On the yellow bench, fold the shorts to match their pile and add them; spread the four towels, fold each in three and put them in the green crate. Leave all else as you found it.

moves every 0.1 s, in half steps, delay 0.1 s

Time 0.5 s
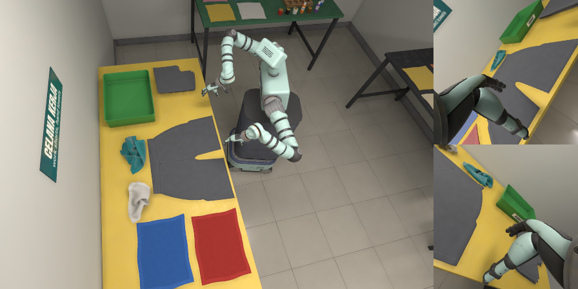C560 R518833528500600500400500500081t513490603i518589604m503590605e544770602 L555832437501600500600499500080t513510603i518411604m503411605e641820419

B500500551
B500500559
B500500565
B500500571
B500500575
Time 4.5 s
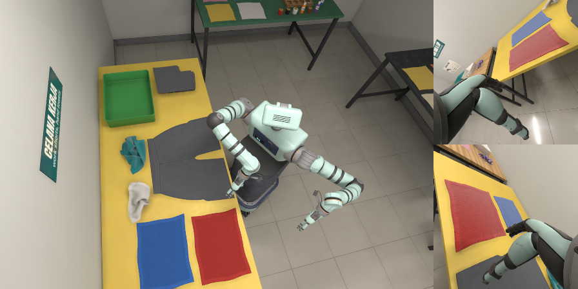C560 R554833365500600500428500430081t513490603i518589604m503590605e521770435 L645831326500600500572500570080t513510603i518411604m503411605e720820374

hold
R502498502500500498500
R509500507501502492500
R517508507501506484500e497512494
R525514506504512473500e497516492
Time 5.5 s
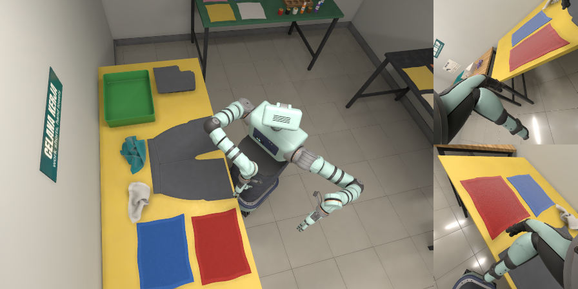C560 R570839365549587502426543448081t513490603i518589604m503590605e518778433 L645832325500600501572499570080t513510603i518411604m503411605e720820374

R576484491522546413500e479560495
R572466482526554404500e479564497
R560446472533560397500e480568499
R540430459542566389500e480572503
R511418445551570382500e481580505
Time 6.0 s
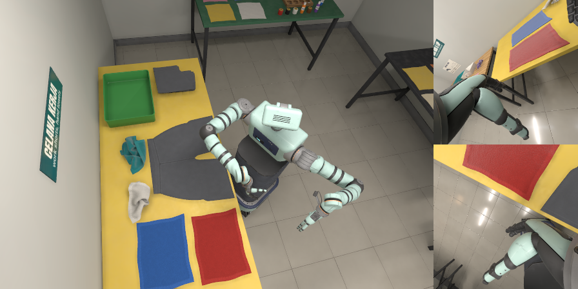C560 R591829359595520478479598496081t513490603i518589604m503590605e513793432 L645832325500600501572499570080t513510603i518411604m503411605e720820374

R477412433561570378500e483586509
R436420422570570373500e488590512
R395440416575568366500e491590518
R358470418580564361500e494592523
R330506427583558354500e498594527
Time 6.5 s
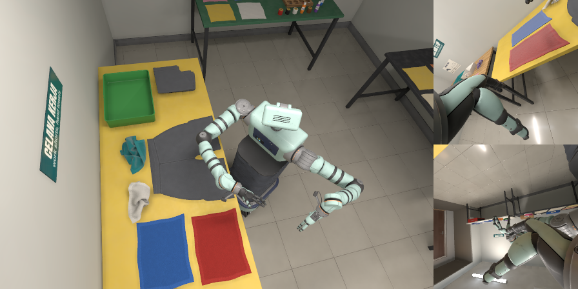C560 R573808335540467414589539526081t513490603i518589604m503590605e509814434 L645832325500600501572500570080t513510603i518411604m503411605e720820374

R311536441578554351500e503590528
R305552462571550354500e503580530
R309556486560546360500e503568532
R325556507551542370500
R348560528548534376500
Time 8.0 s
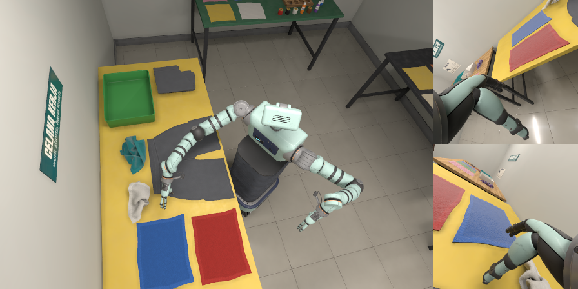C560 R460860360509596475467480408081t513490603i518589604m503590605e500833455 L645832325500600501572499570080t513510603i518411604m503411605e720820374

R434494580535496512500e486450502
R452490563526498510500e492466499
R472492541515498506500e496480499
R489492520507500503500
hold
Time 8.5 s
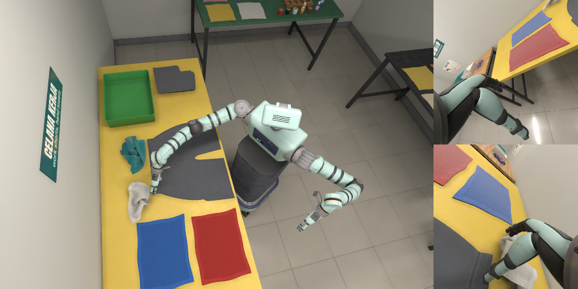C560 R445859377500600499471499404081t513490603i518589604m503590605e496822457 L645832325500600501572499570080t513510603i518411604m503411605e720820374

R501498504
hold
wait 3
R503494506
hold
R503496504
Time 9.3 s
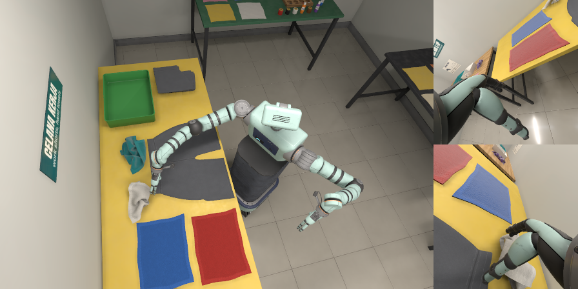C560 R445859378500600500470500405081t513490603i518589604m503590605e495822458 L645832325500600501572499570080t513510603i518411604m503411605e720820374

hold
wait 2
L496500503500502502500
L488508502503504504500
L480516501505508507500e485522482
L468522501508514509500e482538477
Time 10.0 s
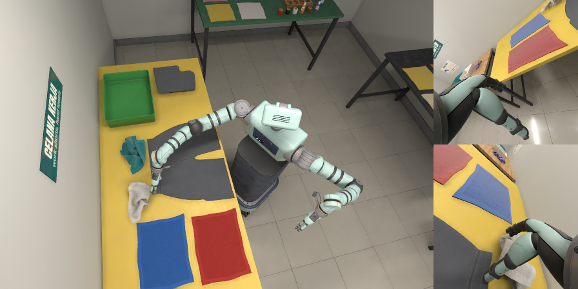C560 R445859378500600500470500405081t513490603i518589604m503590605e495822458 L643833325498600502573500568080t513510603i518411604m503411605e719821373

L456530501510518512500e473544470
L442536504511522514500e466548465
L424538509511526516500e454554457
L409538515511532518500e443556453
L395538524509538519500e432554449
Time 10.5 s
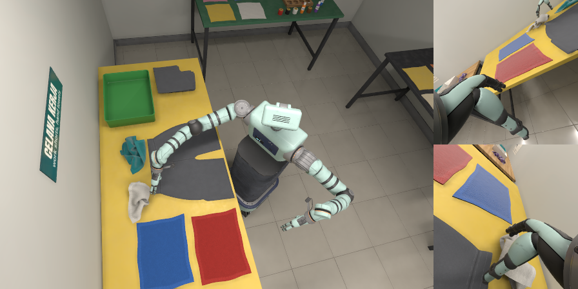C560 R445859378500600500470500405081t513490603i518589604m503590605e495822458 L626844326487598514586504551080t513510603i518411604m503411605e711833365

L382532534507542517500e419550443
L372526548505546517500e406544439
L368522561503550516500e398534438
L368516571500552512500e388522440
L372510581496552511500e383508443
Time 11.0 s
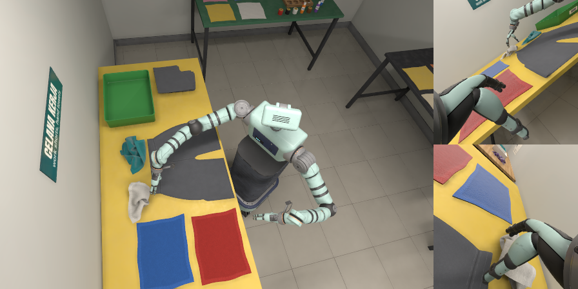C560 R445859377500600500470500405081t513490603i518589604m503590605e495822458 L592853338483595527598515510080t513510603i518411604m503411605e689845349

L383506589491554510500e384496449
L398506592487552506500e387484456
L413508588482550503500e390472464
L428510581480546501500e400462470
L443510572480542501500e409458477
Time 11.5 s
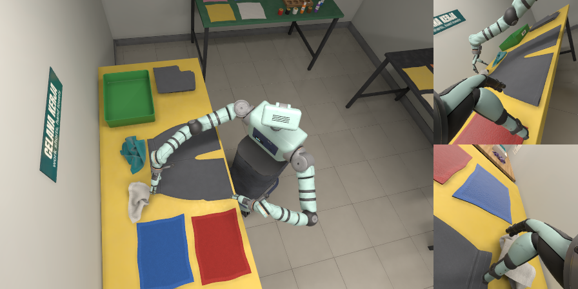C560 R445859378500600500470500405081t513490603i518589604m503590605e495822458 L563856361493597522590516460080t513510603i518411604m503411605e658842335

L457512560480536499500e420456483
L470514548479530497500e433456489
L477512534482524499500e444458493
L486508525486520498500e457466495
L491506518488514498500e467476499
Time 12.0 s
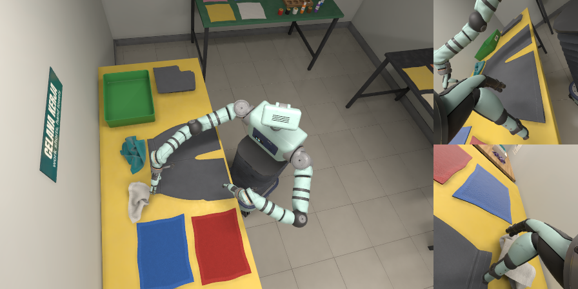C560 R445859378500600500470500405081t513490603i518589604m503590605e495822458 L552861374499600505574504433080t513510603i518411604m503411605e637829330

L495502509492508499500e480484501
Le492494499
L502498502
hold
hold
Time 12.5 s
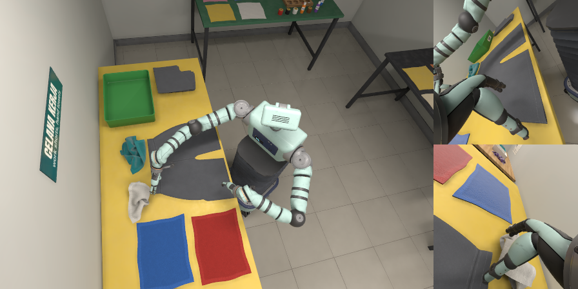C560 R445859378500600500470500405081t513490603i518589604m503590605e495823458 L551862375500600500571500429080t513510603i518411604m503411605e633825329

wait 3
L502494502
hold
hold
L502498502m500501500
R503502504t500506501i500494501m500494500 L502502502t500494501i500506501m500506500
R503510506t500511501i500489501m500488500 L503508504t500489501i500511501m500512500
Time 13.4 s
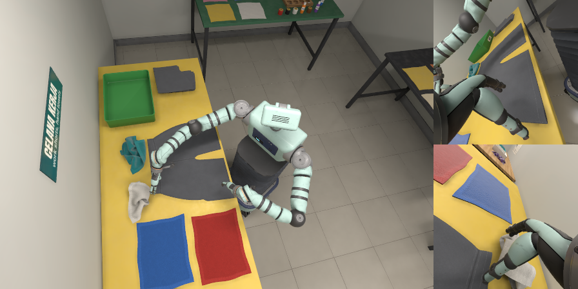C560 R445859378500600500470500405081t513490603i518589604m503590605e495822458 L551862375500600500571500429080t513510603i518411604m503411605e633825329

R503516506t500511501i500488501m500488500 L503516504t500489501i500512501m500512500
R501520508t500512500i500489500m500488500 L503520504t500488500i500511500m500512500
R503524508t500509500i500494500 L503522504t500491500i500506500
R503524508t500512500i500493500m500496500 L503522504t500488500i500507500m500504500
R501524508t500502500i500499500 L503520504t500498500i500501500
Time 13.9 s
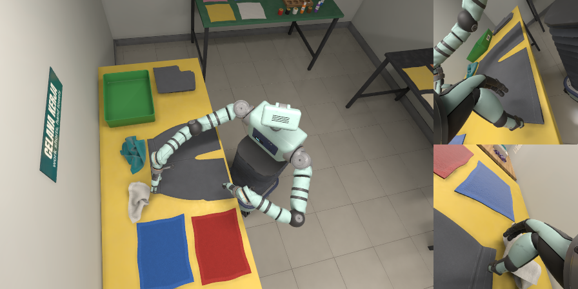C560 R445865379500600500470500405056t513505605i518573606m503574605e495826459 L552867376500600500571500429056t513495605i518427606m504426605e633828330

R502526510t500503500i500499500m500499500 L501522504t500497500i500501500m500501500
R501524508t501519497i500488499m500492499 L501522504t501481497i500512499m500508499
R501524508t500501500i500499500m500498500 L502520502t500499500i500501500m500502500
R504524510t500506500i500495500m500496500 L502522502t500492499i500506499m500504499
R503522508500498500500t499491501i500504500m500500501 L503522504500502500500t499509501i500496500m500499501
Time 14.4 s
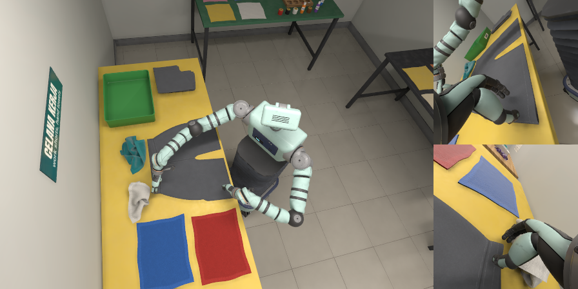C560 R445873380500600500470500405035t513519604i518565605m504568605e496829460 L552874376500600500571500429034t513481604i518435605m504432605e634832331

R503518506t500494500 L503516504
R503512506 L502510502
R503504504 L502504502
hold
Rm500500499
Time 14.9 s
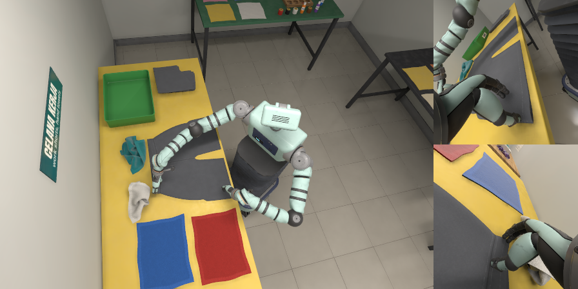C560 R444878382500600500471500404045t513510604i518569605m504568606e497832460 L552878376500600500570500429045t512489605i518432605m504431606e634835332

hold
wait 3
R505494503
hold
R504496501
hold
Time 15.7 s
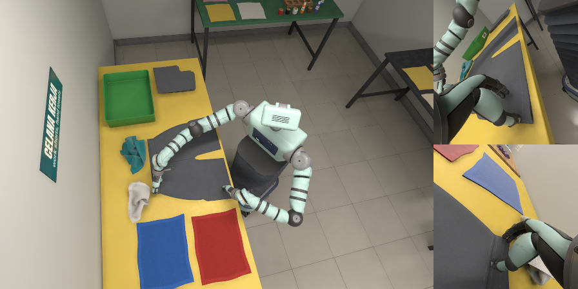C560 R445878382500600500471500404046t513510604i518569605m504568605e496832461 L552878377500600500570500429045t512489605i518432605m504431606e634835332

hold
hold
R505498503 L500500502
R505502503 L500502502
R502504502 L502502502
R502502502 L502504502
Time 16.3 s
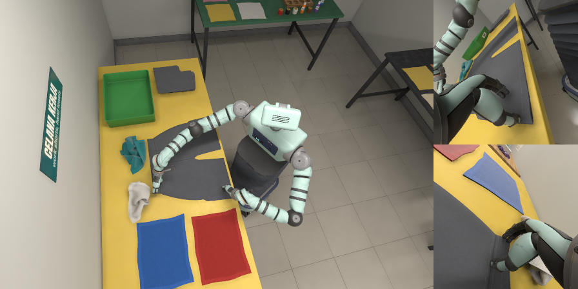C560 R445879382500600500471500404046t513510604i518569605m504568605e497832461 L552879377500600500570500429045t512489605i518432605m504431606e634836332

R502500502 L502504500
R503502504 L502502500
L502502502
L502504502
R504496501 L500504502
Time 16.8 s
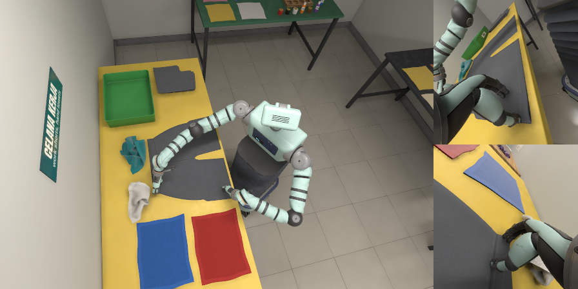C560 R445880382500600500471500404046t513510604i518569605m504568605e497833460 L552881377500600500570500429045t512489605i518432605m504431606e634837332

R504498501 L500502502
L502502500
R502498502 L502504500m500500499
R502498502
hold
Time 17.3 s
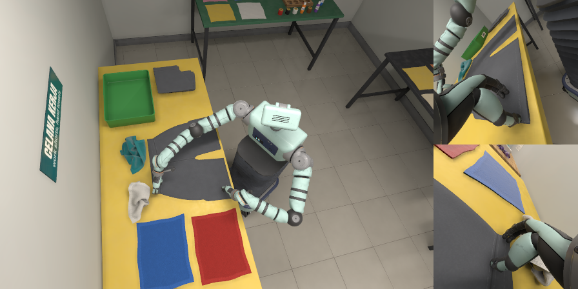C560 R445881381500600500471500404046t513510604i518569605m504568605e497833460 L552882377500600500570500429045t512490605i518432605m504431605e634837333

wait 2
R504498501 Lt501501499
R504500501
Lm500500501
R502498502 L502504502
R502500502m500501501
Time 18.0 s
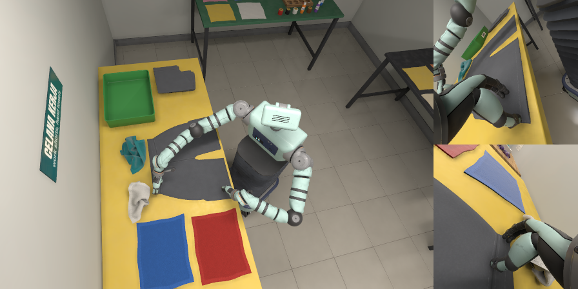C560 R445881381500600500471500404046t513510604i518569605m504568605e497833460 L552882377500600500570500428046t513490604i518432605m504431605e634837333

Lt500500501m499500501
L502502500
Li500499500
L502504500
hold
R502502502
hold
Lm500500501
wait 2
Rt500505500i500495500m500495500 Lt500495500i500505500m500505500
L502502500
Rt500505500i500495500 Li500505500m500505500
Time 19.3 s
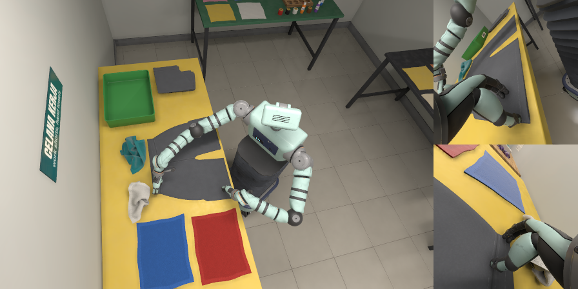C560 R445881381500600500471499404045t513510604i518568605m504568605e497833459 L552882377499600500570501428045t512490605i517432605m503432605e634838333

Rt500505500i500495500m500495500 L500504500t500495500i500505500m500505500
R503500504i500495500m500495500 Li500505500m500505500
Ri500495500 Lt500495500i500505500m500505500
Rt499505500i500495500m500496500 Lt500495500i500505500m500505500
Ri500495500m500496500 Lt500495500i500505500m501505500
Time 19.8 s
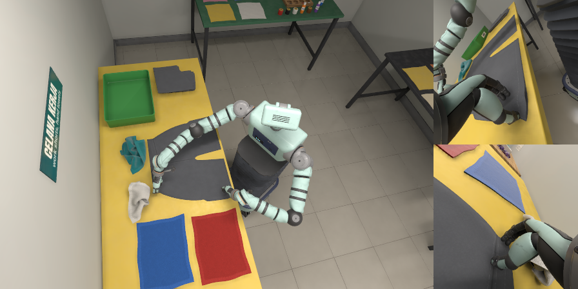C560 R445881382500600500471500404034t513514605i518560605m504561605e497833460 L552882377500600500570500429034t513484605i517438605m503437605e634838333

R502502502t499505500i500495500m500496501 Lt500495500i500506500m501505500
Rt499506500i500494500m500496501 L504504499t500494500i500506500m500505500
Rt499506500i500494500m500496501 Lt500494500i500506500m500506500
R502502502t499507500i500494500m500495500 Lt500494500i500507500m500506500
Rt499508500i500493500m500495500 L502504500t500494499i500508499m500506499
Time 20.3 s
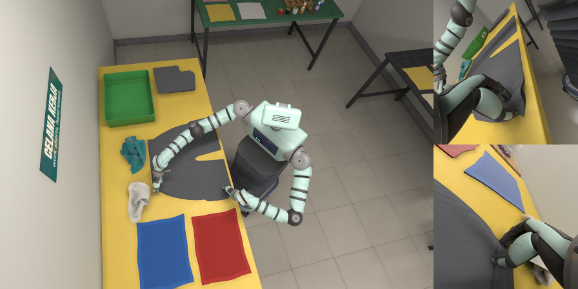C560 R445881382500600500471500404025t514517605i518553606m504555605e497833459 L552881377500600500570501429023t512478605i517443606m503442606e634838333

Rt499508500i500493500m500495500 Lt500494499i500508499m500506499
R502502502t499509499i500493499m500495500 Lt500494499i500504499m500506499
Rt499510499i500492499m500495500 Lt500496500m500505500
Rt499510499i500493499m500495500 Lt500496500m500504500
Rt499504499i500494499m500495500 Lt500496500m500505500
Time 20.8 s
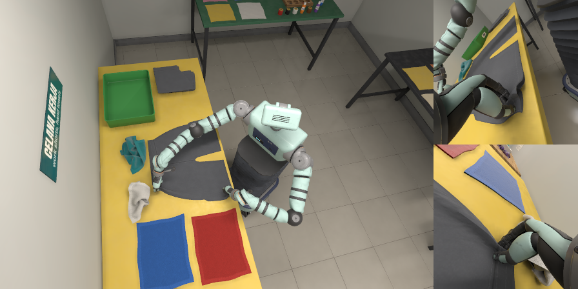C560 R445881382500600500471500404010t514523606i518544606m504547605e497833459 L552881377500600500570501429010t512471604i517447606m503449605e634838333

Ri500495498m500495500 Lt500495500m500505500
Rm500495500 Lt500495500m500505500
Rm500495500 Lt501494500m501500500
Rt500520494i498491496m500496497 Lt501493499
Rt503536484i497481490m501492494 Lt501492499
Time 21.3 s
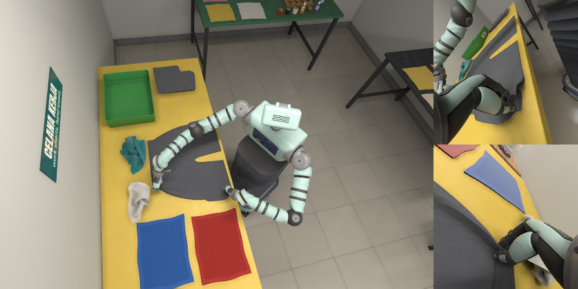C560 R445881381500600500471500404005t514523605i518541605m504540605e497833459 L552881377500600500570500429005t512468605i517448606m503452606e634837333

Rt505546473i496473483m501488491 Lt501489496i500506498m500505498
Ri497472482m502488492 Lt504474487i499517493m500511495
Rt506544472i496471481 Lt507462474i499526487m501516492
Rm502487492 Lt508460470i499528485m501517491
Rt506544472 Li500527485
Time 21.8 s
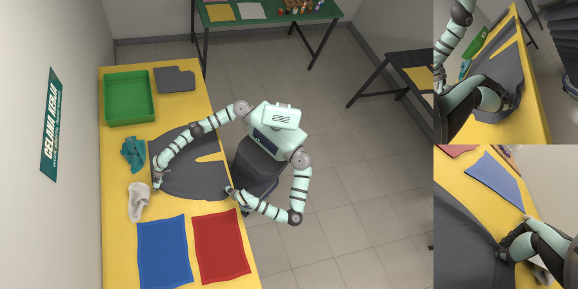C560 R445881382500600500471500404001t514527605i518541605m503540604e497833459 L552882377500600500570500429000t511463604i516450605m502452605e634837333

Ri495470480 Lt508461471m504515492
Rm502486491
hold
R502502502t506545472
hold
hold
L502506502
hold
L504504499
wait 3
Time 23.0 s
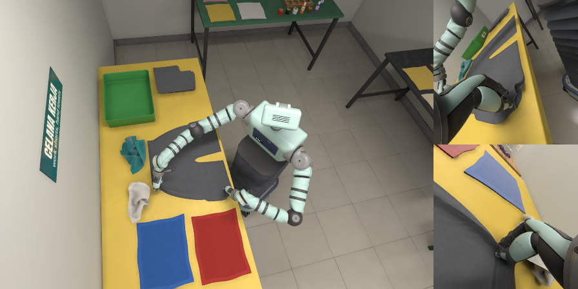C560 R445881381500600500471500404001t514527605i518541605m503539604e497833459 L552882377500600500570500429000t513462604i517450605m503452605e634837333

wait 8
R501496504 L503496504
R501490504 L503488506
R501484506500502500500 L501476508500498500500
R500476510 L500466512
R500472512 L499462516
R502472512500500500500 L499462516
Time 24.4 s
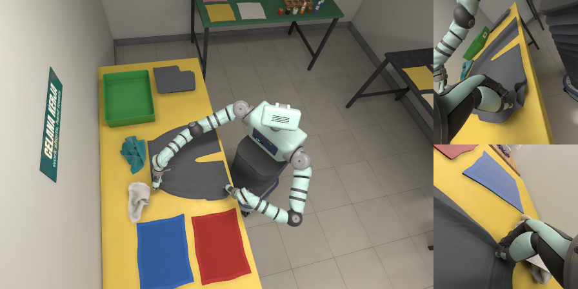C560 R444879382500600500470500405001t514527605i518541605m503539604e496832461 L551877378500600500571500429000t513462604i517450605m503452605e633835332

R500476512 L499464516
R500476512 L497466519
R500476512 L497466521m501516491
R500478514 L497468521
R500482512 L499474516
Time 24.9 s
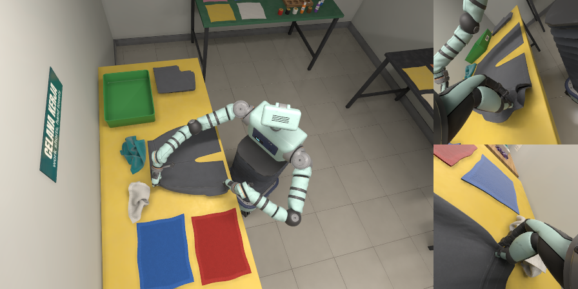C560 R444872385500600500470500405001t514527605i518541605m503539604e495830465 L550868383500600500571500429000t513462604i517450605m503452605e629829331

R501486508 L500480510
R503490504 L501488506
R502494502
hold
hold
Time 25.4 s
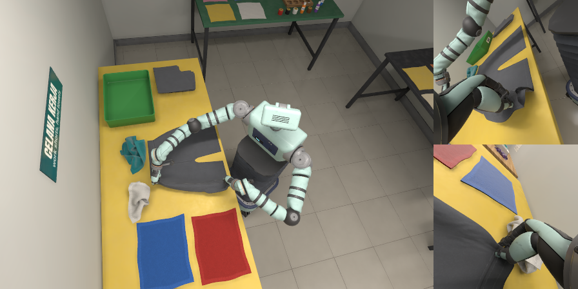C560 R443870387500600500470500405001t514527605i518541605m503539604e494830467 L549864385500600500571500429000t513462604i518450605m505452605e627827331

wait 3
R501494504498502500500 L499490506498502498500
R499490508496502499500 L496480513496502499500
R496484513494504499500 L491470522493504497500
R494482515491504497500 L490462526491506497500
R493482517491504497500 L489460528491506497500
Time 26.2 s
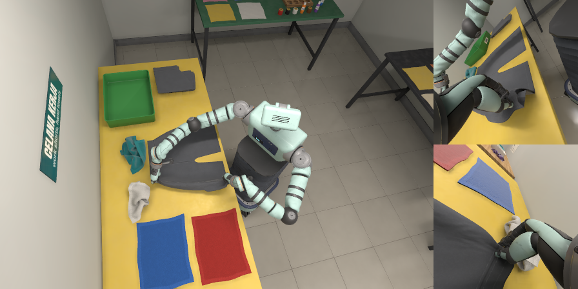C560 R442868388501600497468497405001t514527605i518541605m503539604e493830469 L548859388502600496569496428000t513462604i518450605m505452605e623824331

R492480515491506497500 L489460528491506497500
R494480515491506497500 L488460526491504497500
R494482515491506497500 L488460526491504497500
R494482515491506497500 L490462526491506497500
R494480515492504499500 L490462526492506499500
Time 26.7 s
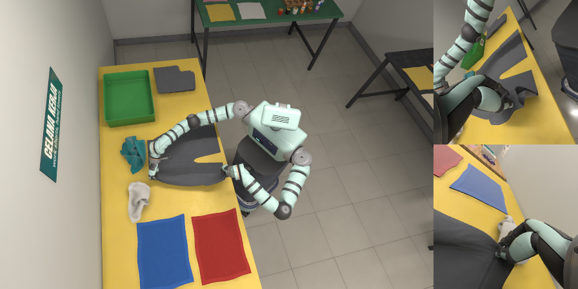C560 R440864392504599488463490408001t514527605i518541605m503539605e492830474 L544849395504599487565488425000t513462604i518450605m505452605e611813335

R496484511494504499500 L491468522494504499500
R497488509494504499500 L496476515496504499500
L501486508
L502494502
hold
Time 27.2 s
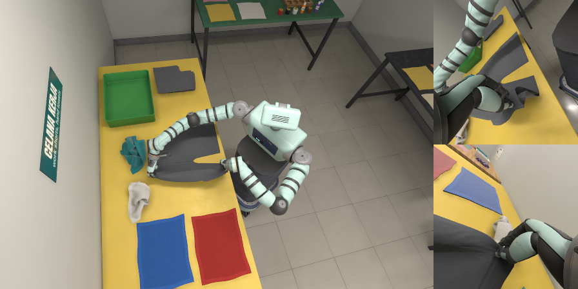C560 R438861394504598483460486409001t514527605i518541605m503540605e492830478 L542843400505598483562484423000t513462604i517450605m505452605e605806338

hold
hold
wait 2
B497496502
B492489505
B487482509
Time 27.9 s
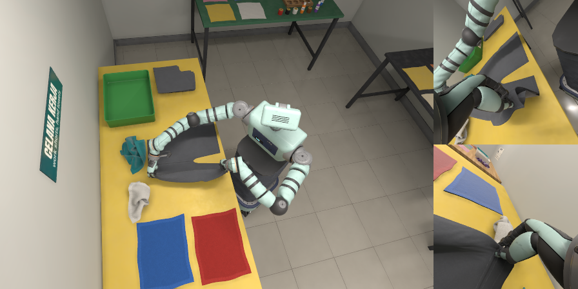C560 R438861394504599484461486409001t514527605i518541605m503540605e492830479 L542843400505599484562484423000t513462604i517450605m505452605e605806339

B482474512
B477467516
B473462519
B469456521
R502496502 B466452523
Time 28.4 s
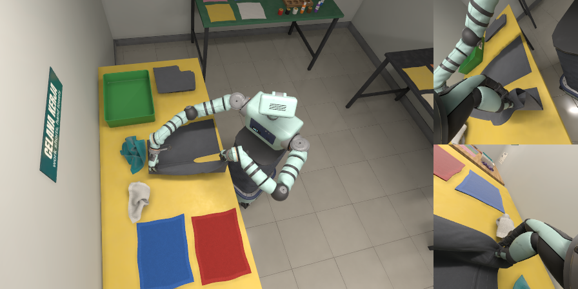C560 R439861405505599484466486407001t514527605i518541605m503540605e488830491 L542843417505598484567484427000t513462604i517450605m505452605e608806357

B464449525
B463446525
B462445526
B462445527
B463446526
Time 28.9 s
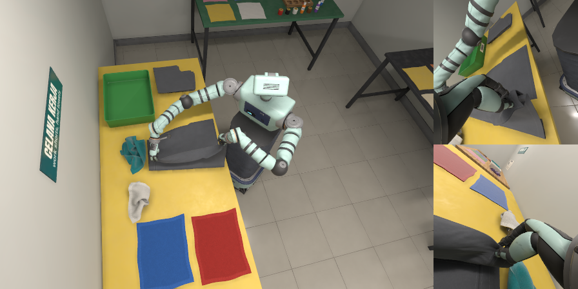C560 R438861423507598484475486404001t514527605i518541605m503539605e479830512 L540843445507598484574484434000t513462604i517450605m505452605e611806391

B464448525
B466452523
B469456521
B473461519
B477466516
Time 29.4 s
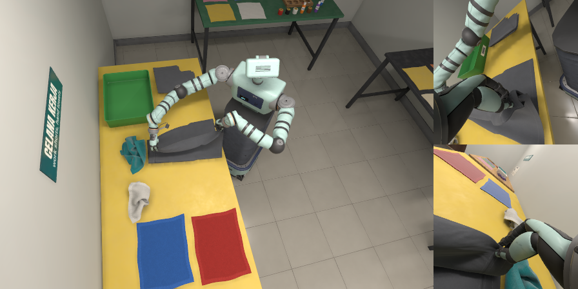C560 R436861439508598484484486402001t514527605i518541605m503539605e468830532 L535843470509598485579484441000t513462604i518450605m505452605e612806424

B481473513
B486481509
B491488506
hold
hold
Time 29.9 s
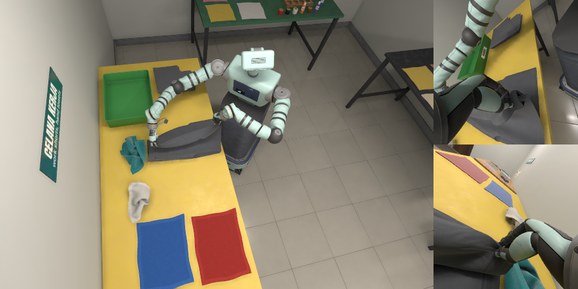C560 R435861446509598485488486402001t514527605i518541605m503539605e462830541 L532843481509598485581484444000t513462604i518450605m505452605e611806439

hold
hold
hold
hold
hold
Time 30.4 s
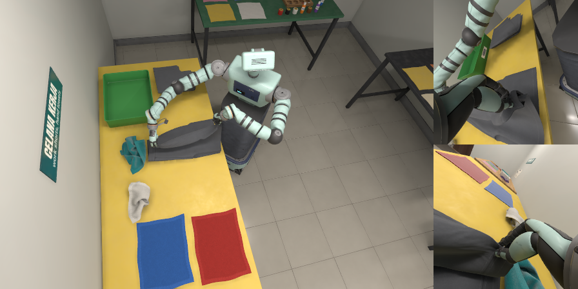C560 R435861445509598485488486402001t514527605i518541605m503539605e462830541 L533843480509598485581484444000t513462604i518450605m505452605e611806440

hold
hold
hold
hold
hold
R501496504498502498500 L499502508496502499500
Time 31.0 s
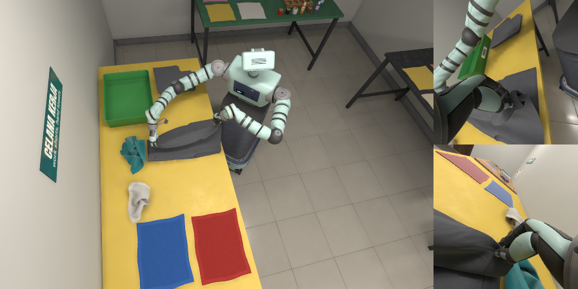C560 R435861445509598485488486402001t514527605i518542605m503539605e462830541 L533843480509598485581484444000t513462604i518450605m505452605e611806440

R499498504494506499500 L494510515491504497500
R497500507489508498500 L488518524486504498500
R495502509487510496500 L485522529481506497500
R493504509487512496500 L485526531481506495500
R493502507487514496500 L487528531481506497500
